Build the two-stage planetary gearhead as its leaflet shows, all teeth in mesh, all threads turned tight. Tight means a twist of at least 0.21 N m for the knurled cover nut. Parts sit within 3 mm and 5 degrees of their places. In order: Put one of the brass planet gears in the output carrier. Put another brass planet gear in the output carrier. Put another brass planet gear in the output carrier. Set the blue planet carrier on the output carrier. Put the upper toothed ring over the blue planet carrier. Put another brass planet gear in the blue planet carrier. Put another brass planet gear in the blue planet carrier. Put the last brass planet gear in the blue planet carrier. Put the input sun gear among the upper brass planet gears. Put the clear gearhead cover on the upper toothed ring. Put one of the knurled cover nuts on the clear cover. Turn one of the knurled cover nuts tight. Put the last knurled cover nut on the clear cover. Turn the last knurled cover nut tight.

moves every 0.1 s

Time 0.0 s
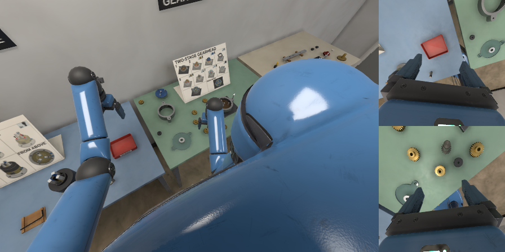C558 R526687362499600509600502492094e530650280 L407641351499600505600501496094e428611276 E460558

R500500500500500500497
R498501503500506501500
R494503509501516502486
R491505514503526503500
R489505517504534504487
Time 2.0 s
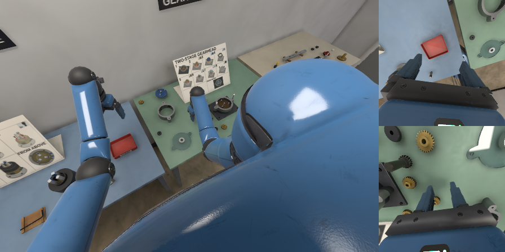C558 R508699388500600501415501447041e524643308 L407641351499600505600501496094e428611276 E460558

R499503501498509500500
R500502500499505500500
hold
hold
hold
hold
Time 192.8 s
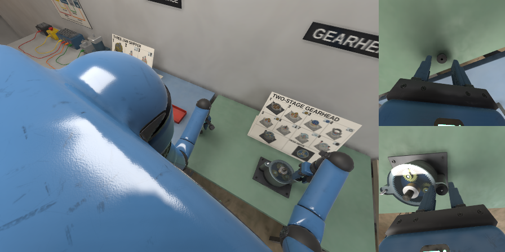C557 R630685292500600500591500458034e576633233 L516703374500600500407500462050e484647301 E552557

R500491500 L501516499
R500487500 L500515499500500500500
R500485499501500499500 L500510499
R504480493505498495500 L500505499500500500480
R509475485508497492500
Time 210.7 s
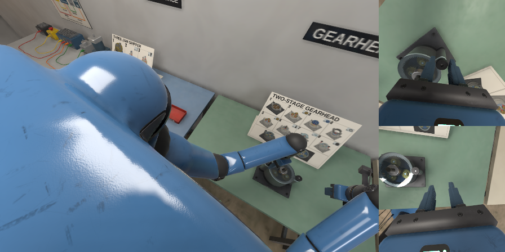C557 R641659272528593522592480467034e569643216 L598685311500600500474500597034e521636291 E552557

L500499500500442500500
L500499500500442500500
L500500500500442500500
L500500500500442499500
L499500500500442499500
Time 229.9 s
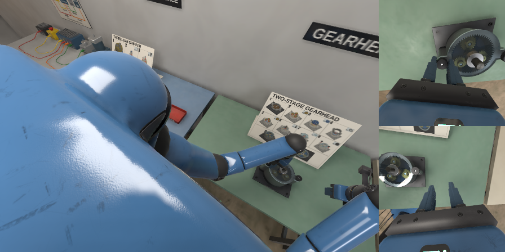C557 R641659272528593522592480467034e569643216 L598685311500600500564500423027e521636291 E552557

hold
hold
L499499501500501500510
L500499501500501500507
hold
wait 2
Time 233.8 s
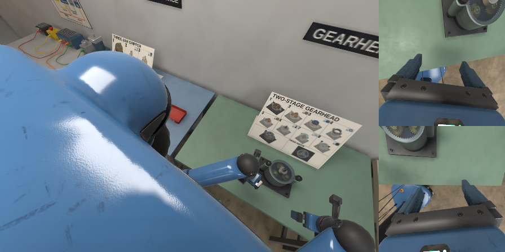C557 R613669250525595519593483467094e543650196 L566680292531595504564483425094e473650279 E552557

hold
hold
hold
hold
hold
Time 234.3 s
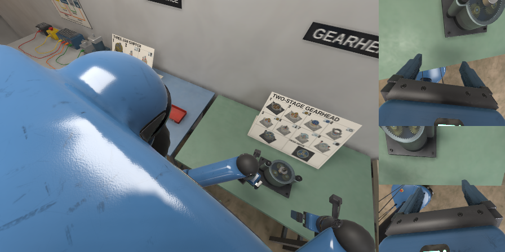C557 R613669250525595519593483467094e543650196 L566680292531595504564483425094e473650279 E552557

L500500500
hold
hold
hold
hold
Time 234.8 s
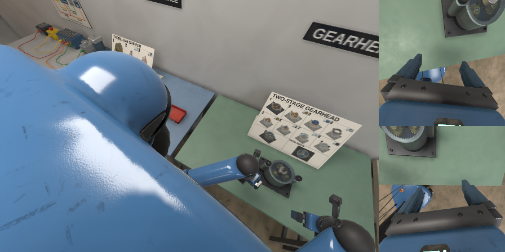C557 R613669250524595519593483467094e542650196 L566680292531595504564483425094e473650279 E552557

done
